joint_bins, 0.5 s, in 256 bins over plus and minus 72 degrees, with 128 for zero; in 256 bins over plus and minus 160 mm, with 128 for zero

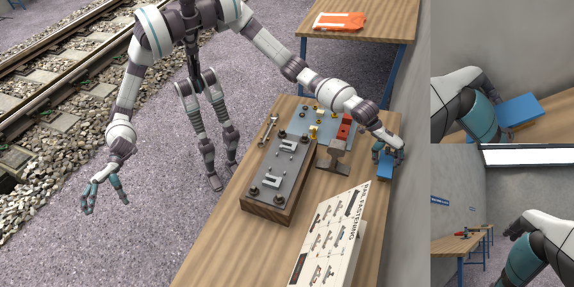R joints 3 35 22 115 -19 -47 90, 613 -670 274, 77 -22 -60, 21 -79 57, 119, tips 21 -14 152, 30 130 154, 6 130 155. L joints 55 27 -17 58 14 -51 46, 933 457 62, 22 -16 -96, -80 -60 -9, 31, tips 21 -22 153, 22 -93 154, 9 -54 80. Torso joints 520. Base. Camera 1362 -418 1112, -67 20 -71, 44 88 -17

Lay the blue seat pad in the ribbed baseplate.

128 128 128 128 128 128 128 255 128 128 128 128 128 128 128 128 128 126 129 127 135 128 123 131 35 128 128 128 128 128 128 128 127 127 128 128 128 128
